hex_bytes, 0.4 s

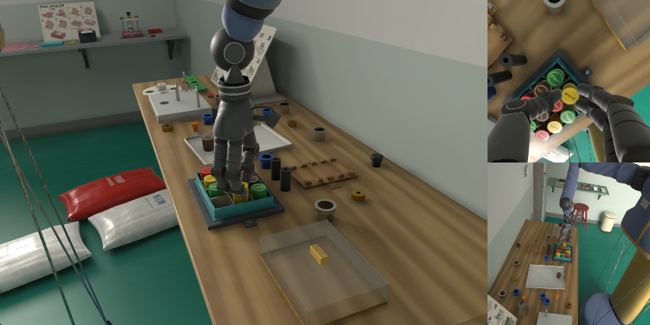R -25 390 690, 0 100 0, -43 0 -90, 24, tips 0 -24 177, 15 23 179, -15 23 179. Camera 460, -2 45 89, 100 4 0

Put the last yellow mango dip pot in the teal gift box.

7FD7E985D8008007FFEF7800800800800800800800800800
